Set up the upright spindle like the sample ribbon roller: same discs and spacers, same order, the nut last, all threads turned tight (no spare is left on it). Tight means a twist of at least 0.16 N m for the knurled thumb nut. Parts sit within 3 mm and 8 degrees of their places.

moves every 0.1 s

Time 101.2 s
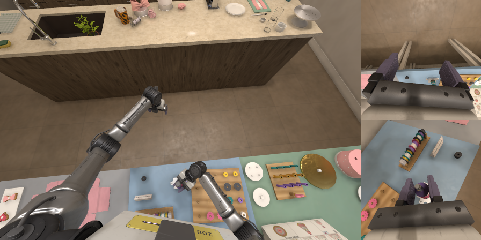C569 R496709225440560447433500575031e567661184 L465688338500600500599500485094e418641272

R500522500
R500514500500500500510
R500507500500500500507
hold
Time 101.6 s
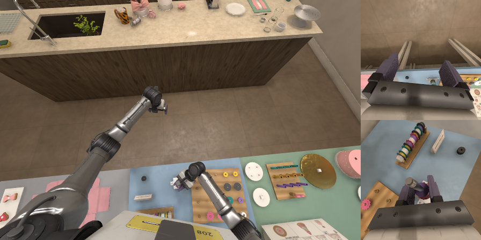C569 R496716225440560447433500575031e566661185 L465688338500600500599500485094e418641272

hold
hold
hold
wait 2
R507498506
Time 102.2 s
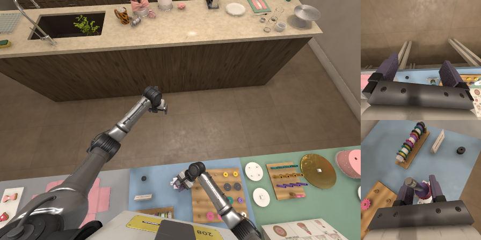C569 R496716225440560447433500575038e566661185 L465688338500600500599500485094e418641272

R515496513
R526495519
R532495517500500500523
R534501495
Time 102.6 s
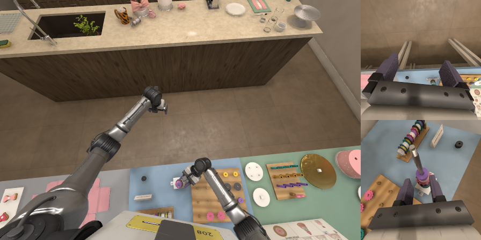C569 R506714232440560447434500575038e572661188 L465688339500600500599500485094e418641272

R533509470
R531513456
R529513456
R529513456
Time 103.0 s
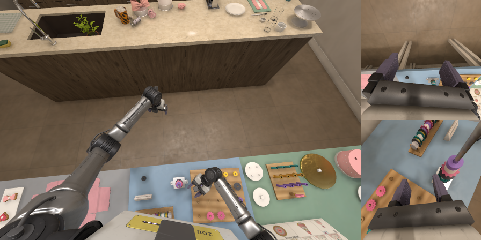C569 R520719216440560447434500575056e582656176 L465688338500600500599500485094e418641272

R529513455
R529513455
R529513456
R529513457
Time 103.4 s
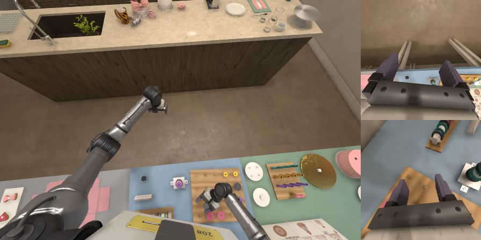C569 R533724196440560447434500575061e591648163 L465688338500600500599500485094e418641272

R529513457
R527515460
R523518465
R514520479
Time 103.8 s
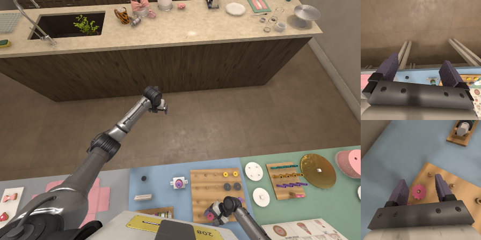C569 R544731179440560447434500575061e596642156 L465688338500600500599500485094e418641272

R506519492
R501511499
hold
R500501500
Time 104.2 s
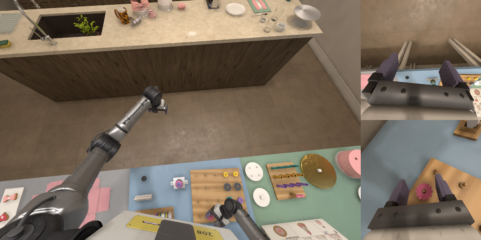C569 R546736176440560447434500575061e594643157 L465688338500600500599500485094e418641272

hold
hold
hold
R500507500
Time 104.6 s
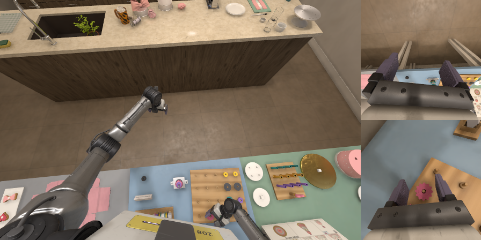C569 R546737177440560447433500575061e594643157 L465688338500600500599500485094e418641272

R500514501
R499516501
R500515500
R500511499
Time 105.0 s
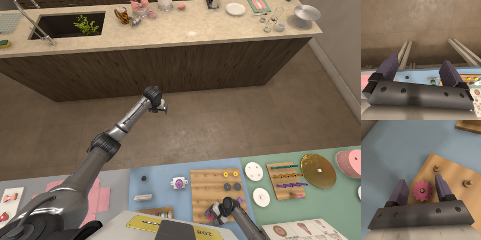C569 R546743177440560447434500575061e590647160 L465688338500600500599500485094e418641272

R500506500
R500503500
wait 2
R500500500500500500481
hold
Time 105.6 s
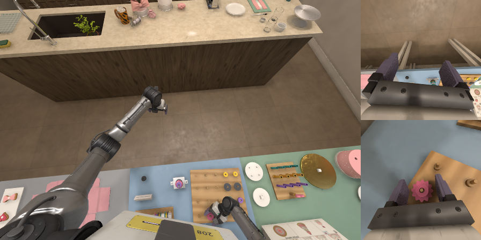C569 R546745177440560447433500575061e589648161 L465688338500600500599500485094e418641272

hold
hold
hold
hold
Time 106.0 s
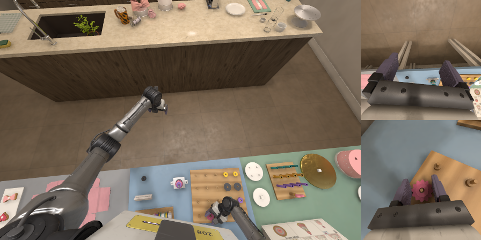C569 R546745177440560447433500575047e589648161 L465688338500600500599500485094e418641272

hold
hold
R500491500
R499481501
R494473505501500499500
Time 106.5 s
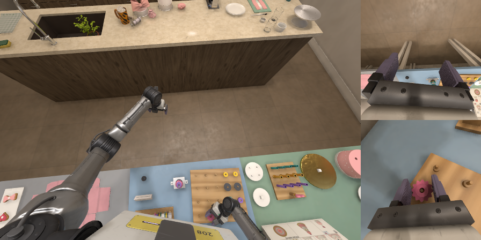C569 R546741177441560447433500575046e592646159 L465688338500600500599500485094e418641272

R487467512502501498500
R478465520502501498500
R473466525502500498500e497499495
R471467527503500497500
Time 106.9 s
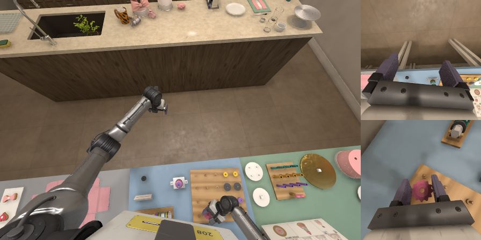C569 R539728183442564449434500575046e594642155 L465688338500600500599500485094e418641272

R470467527503500497500
R471467527503500497500
R471467528503500497500
R471467527503500497500
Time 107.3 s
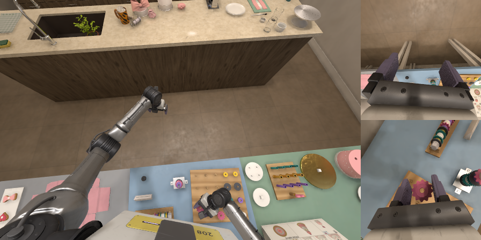C569 R524711197446569452434500575046e590645157 L465688338500600500599500485094e418641272

R471467527503500497500
R471467527503500497500
R471468527503500496500
R470470527503500497500
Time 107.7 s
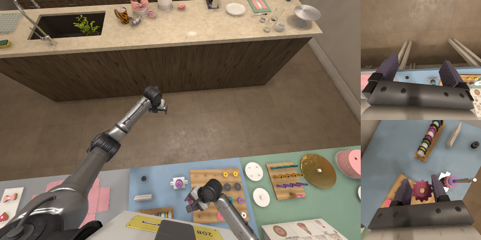C569 R512697209450575456434500575046e581652163 L465688338500600500599500485094e418641272

R469474528502500498500
R470484529501500498500
R471495528501500499500
R478504520
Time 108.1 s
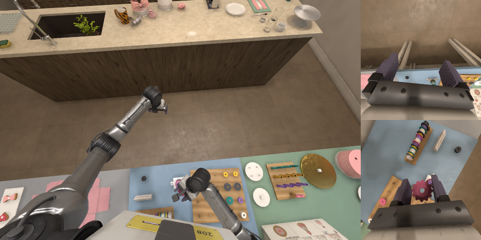C569 R500689220452577458434500575046e568659175 L465688338500600500599500485094e418641272

R488509512
R496507505
hold
R500501500
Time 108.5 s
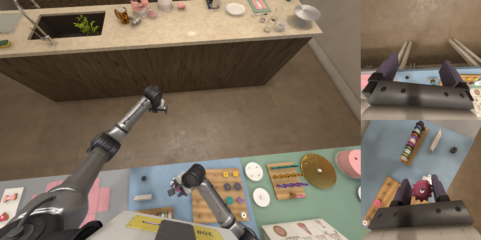C569 R495692225452577458434500575046e565660178 L465688338500600500599500485094e418641272

hold
R500501499
R500506499
R500511499
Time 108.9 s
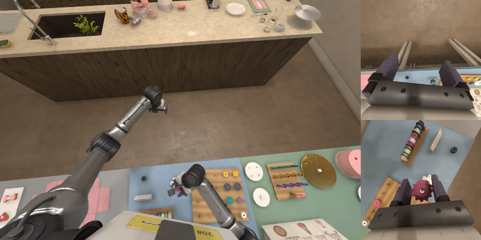C569 R495693224452577458434500575046e565660178 L465688338500600500599500485094e418641272

R498510498
R497507497
R497506498
R499506500499500501500
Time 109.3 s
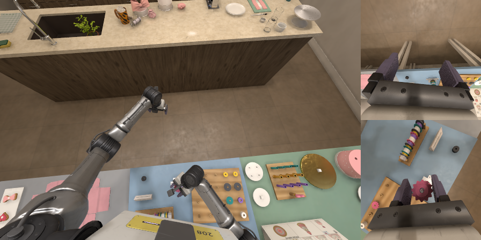C569 R494697223452577458434500575046e565660177 L465688338500600500599500485094e418641272

R501505501495500506500
R503505502491500511500
R504507503490500511500
R503512503492500509500
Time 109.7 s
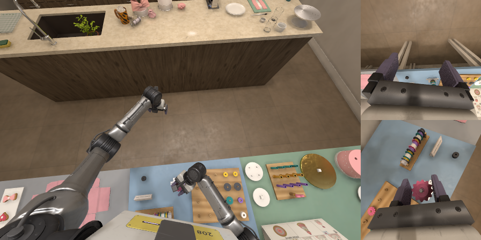C569 R495700224443565450434500575046e565660179 L465688338500600500599500485094e418641272

R501523502495500505500
R501532500498500502500
R500529500
R500521500501500500510
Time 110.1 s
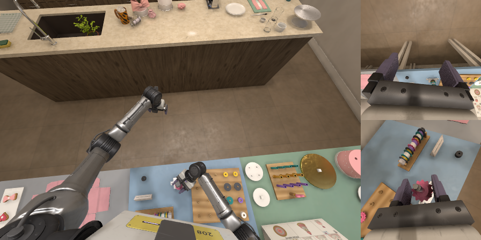C569 R496711225440560447434500575046e564661182 L465688338500600500599500485094e418641272

R500511500501500499508
hold
R500500500500500500500
hold
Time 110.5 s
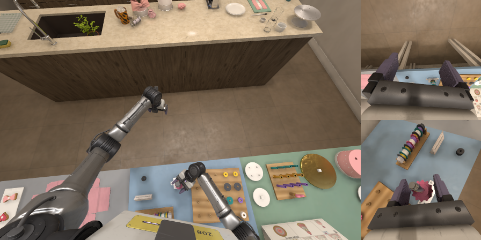C569 R496714225440560447434500575054e563661183 L465688338500600500599500485094e418641272

hold
hold
hold
R507498506
R516495513
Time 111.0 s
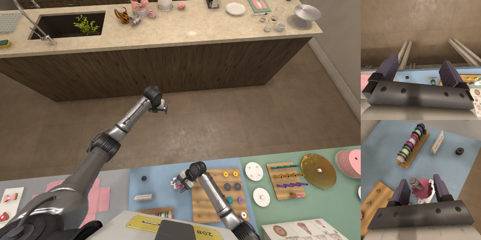C569 R497714225440560447434500575054e564661183 L465688338500600500599500485094e418641272

R528494520
R537497521500500500491
R546504515
R551510508
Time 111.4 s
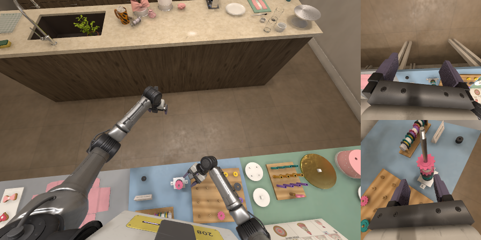C569 R515713234440560447434500575054e573660187 L465688338500600500599500485094e418641272

R554513504
R554513504
R554513505
R554514504
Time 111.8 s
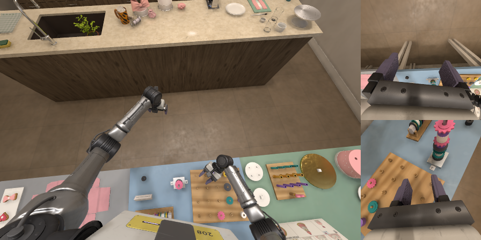C569 R539719236440560447434500575045e585657189 L465688338500600500599500485094e418641272

R554514504
R554513504
R554513504
R553514504
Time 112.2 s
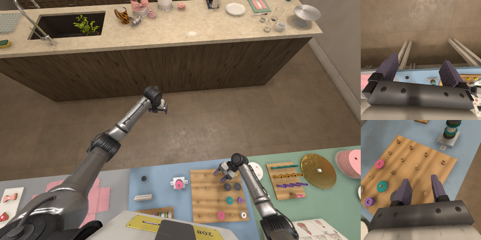C569 R563725237440560447434500575045e594653193 L465688338500600500599500485094e418641272

R550516504
R543518504
R527519502
R511519500
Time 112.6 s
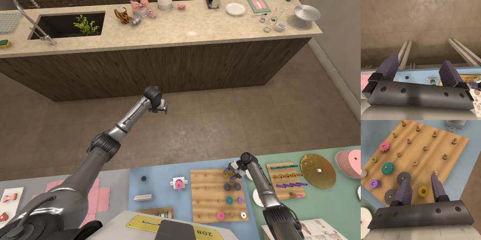C569 R578732239440560447434500575045e598652201 L465688338500600500599500485094e418641272

R501513500
hold
hold
R500500499
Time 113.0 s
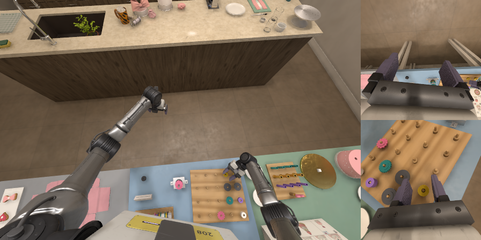C569 R579735239440560447434500575045e596652204 L465688338500600500599500485094e418641272

hold
hold
R500508500
R500515501
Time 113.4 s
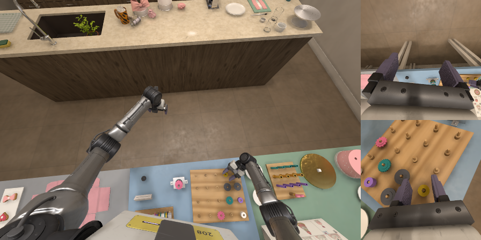C569 R579738238440560447434500575045e596653205 L465688338500600500599500485094e418641272

R499517501
R500515501
R501511500
R500507500
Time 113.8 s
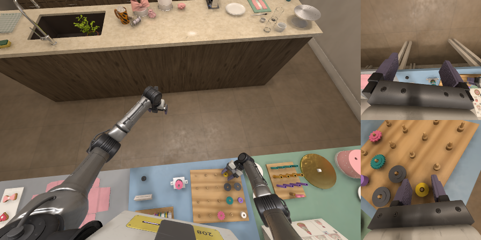C569 R579743239440560447434500575045e592654211 L465688338500600500599500485094e418641272

hold
hold
R500500500500500500482
hold
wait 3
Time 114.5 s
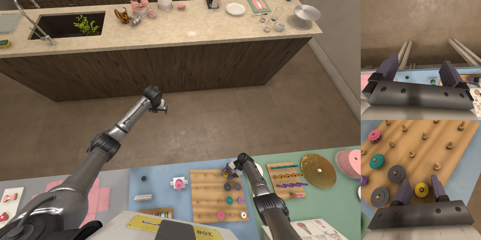C569 R578744239440560447434500575045e591654212 L465688338500600500599500485094e418641272

hold
hold
hold
hold
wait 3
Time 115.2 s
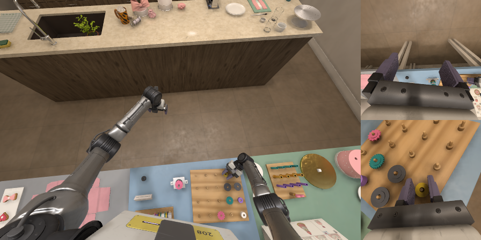C569 R578744239440560447434500575031e591654212 L465688338500600500599500485094e418641272

R500491500
R499482500
R491474498501500499500
R479469497501500499500
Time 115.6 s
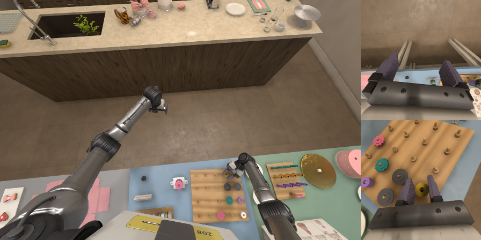C569 R577737239441561447433500575031e595653204 L465688339500600500599500485094e418641272

R468468494501500499500
R461469493502501498500
R457471492502501498500
R456472492502500498500
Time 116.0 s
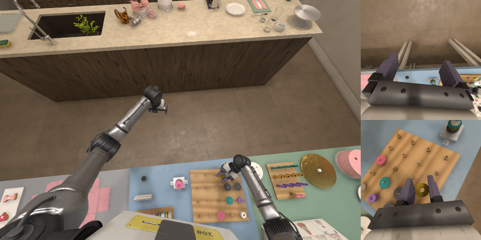C569 R561723236443565449434500575031e596652189 L465688338500600500599500485094e418641272

R456471493502500498500
R457471493502500498500
R457471493502500498500
R457471493502500498500
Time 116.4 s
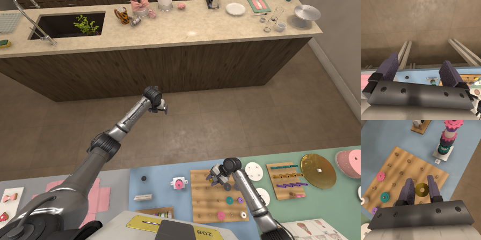C569 R542710232446569451433500575031e592653181 L465688338500600500599500485094e418641272

R458471493502500498500
R458472493502500498500
R458472493502500498500
R457471493502500498500
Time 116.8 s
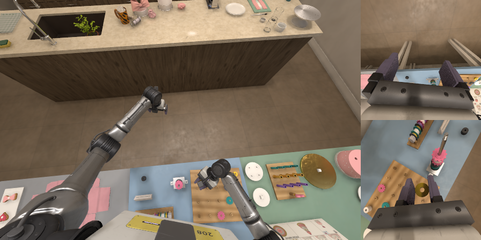C569 R524698229448572454434500575031e584656178 L465688338500600500599500485094e418641272

R457473493502500498500
R456478493502500498500e481507507
R457487493e482507509
R460496494e477506506
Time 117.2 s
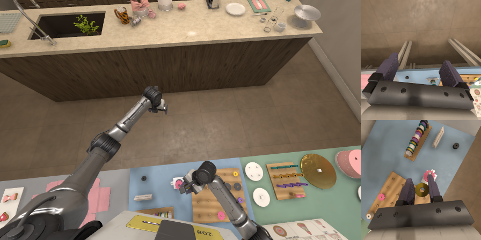C569 R505688226451575456433500575031e575659181 L465688339500600500599500485094e418641272

R470505495
R483510497
R494507499
hold
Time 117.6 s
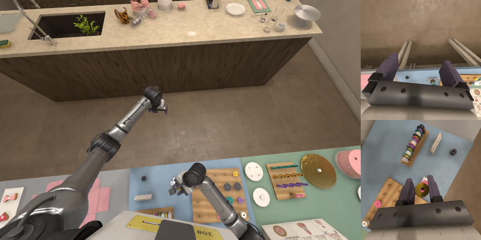C569 R496691225450575456434500575031e569660181 L465688338500600500599500485094e418641272

hold
hold
R500506499
R500512499
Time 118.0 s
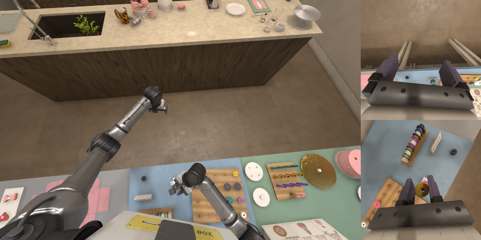C569 R495693224450575456433500575031e569660181 L465688338500600500599500485094e418641272

R498511498
R497507497
R497506498
R499506500
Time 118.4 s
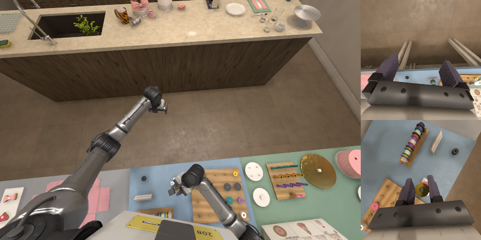C569 R494696224450575456433500575031e569660180 L465688338500600500599500485094e418641272

R502505502496500505500
R504505503492500509500
R504508503491500510500
R502513503493500508500
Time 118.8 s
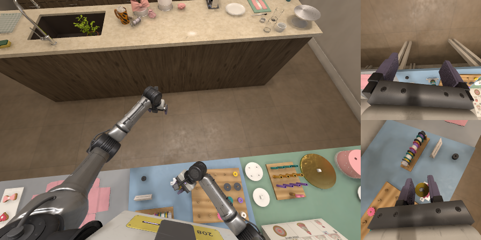C569 R496700225442563448433500575031e569660182 L465688338500600500599500485094e418641272

R501521502496500504500
R501528500
R501525500
R500518500500501500510
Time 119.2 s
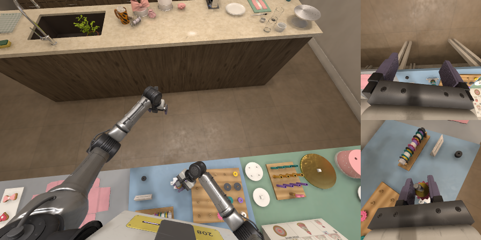C569 R496709225441560447433500575031e568661184 L465688338500600500599500485094e418641272

R500509500500500500507
hold
hold
hold
hold
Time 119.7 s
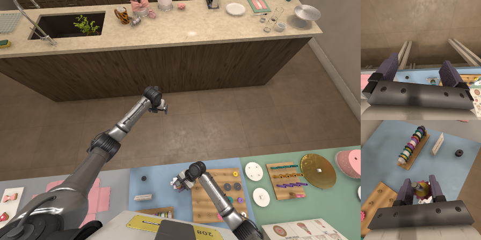C569 R496711225441560447433500575038e567661185 L465688338500600500599500485094e418641272

R506498505
R514496512
R524495518
R532496518500501500524
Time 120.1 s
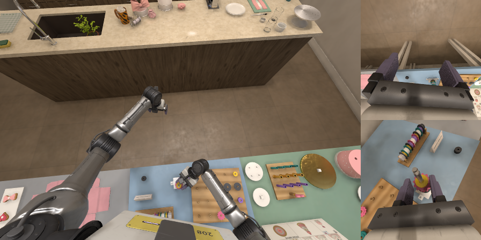C569 R502710229441560447433500575038e571661187 L465688338500600500599500485094e418641272

R541502509
R546510498
R548514491
R548514489
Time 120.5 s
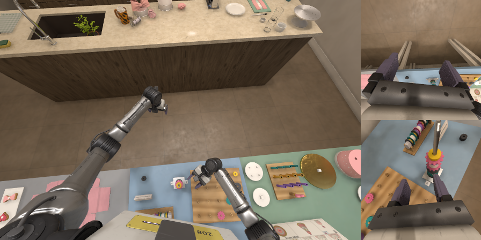C569 R518712231440560447434500575053e582658185 L465688338500600500599500485094e418641272

R549514490
R549514491
R548514490
R548514490
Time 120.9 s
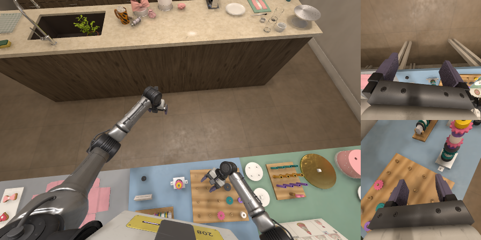C569 R542719226440560447434500575062e593653182 L465688338500600500599500485094e418641272

R548514490
R549514491
R548514490
R547515491
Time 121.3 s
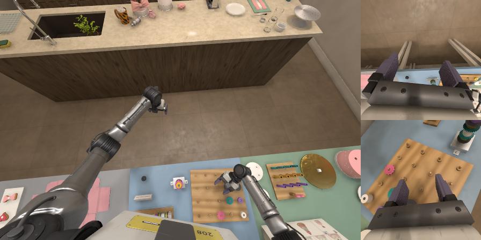C569 R564725221440560447434500575062e601648182 L465688338500600500599500485094e418641272

R543517492
R536519493
R521519495
R507518499
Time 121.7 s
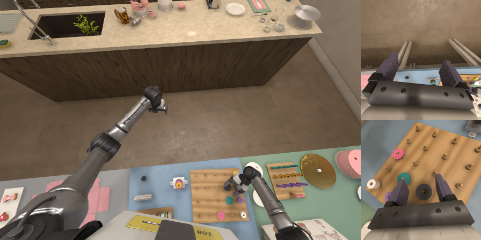C569 R579733218440560447434500575062e604648185 L465688338500600500599500485094e418641272

R500511500
hold
hold
hold
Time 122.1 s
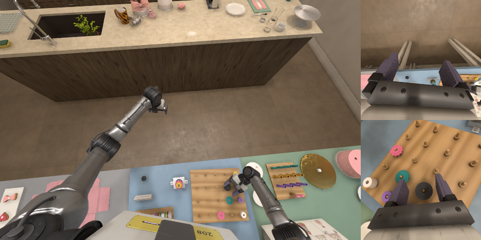C569 R579736218440560447434500575062e602649187 L465688338500600500599500485094e418641272

hold
hold
R500509500500499500500
R500516500
R499517501
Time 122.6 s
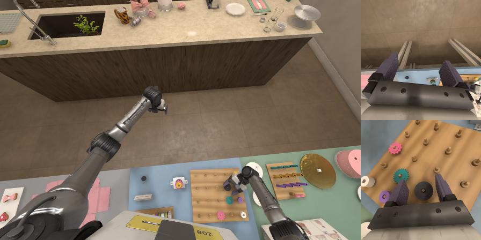C569 R579740218440560447433500575062e600650190 L465688338500600500599500485094e418641272

R500515501
R500511500
R500507500
hold
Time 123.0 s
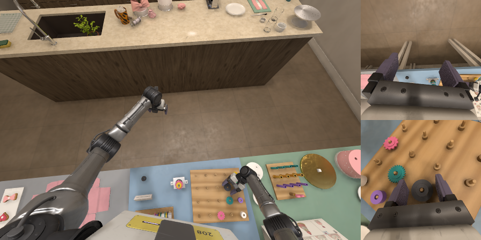C569 R579745218440560447433500575062e597652194 L465688338500600500599500485094e418641272

hold
R500500500500500500482
hold
R500500500
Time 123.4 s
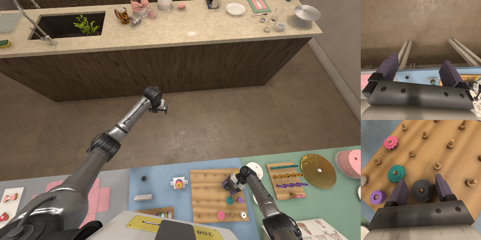C569 R579745218440560447433500575059e597652194 L465688338500600500599500485094e418641272

hold
hold
hold
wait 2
R500491500
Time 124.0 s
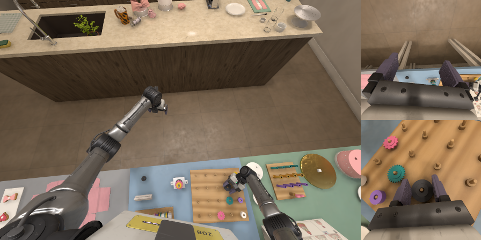C569 R579745218440560447433500575047e597652194 L465688338500600500599500485094e418641272

R499482500
R491474500501500499500
R479468502502500499500
R467468502502500498500
